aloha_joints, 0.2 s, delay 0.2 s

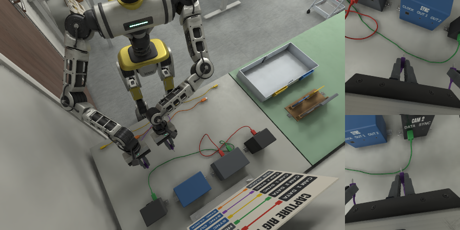R joints 44 32 -55 84 40 -63 25, 573 -166 81, 48 15 -86, 29 -96 0, 11. L joints 61 0 -86 69 31 -82 91, 528 -24 81, 48 15 -87, 30 -96 0, 11. Torso joints 476. Base. Camera 733 -63 926, -39 11 -91, 33 94 -3
[1.067, 0.007, -1.508, 1.201, 0.550, -1.431, 1.580, 0.10, 0.767, 0.561, -0.964, 1.460, 0.690, -1.099, 0.442, 0.10, 0.476, 0.000, 0.000, 0.000]

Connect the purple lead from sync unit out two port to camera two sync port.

[1.067, 0.005, -1.508, 1.204, 0.548, -1.436, 1.584, 0.00, 0.766, 0.562, -0.963, 1.465, 0.689, -1.101, 0.445, 0.00, 0.476, 0.057, -0.002, -0.063]
